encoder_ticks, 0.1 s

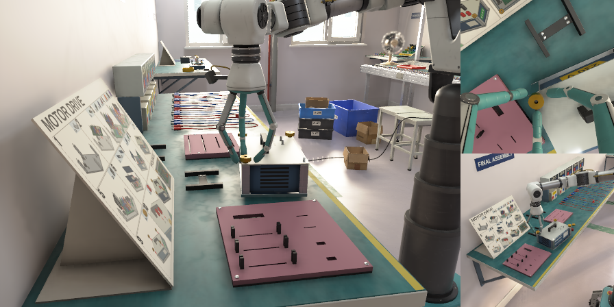R joints 76 9 -78 56 -108 90 26, 628 46 99, 0 0 -100, -94 -33 0, 37, tips 0 -25 199, 21 12 199, -21 12 199. Torso joints 420. Base. Camera 876 765 361, -27 -91 -32, -96 29 -1
2917,2148,1162,2681,824,3073,2347,37,0,-25,199,21,12,199,-21,12,199,420,0,0,2048

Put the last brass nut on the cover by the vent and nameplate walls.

2928,2151,1166,2689,830,3085,2351,37,0,-25,199,21,12,199,-21,12,199,420,0,0,2048
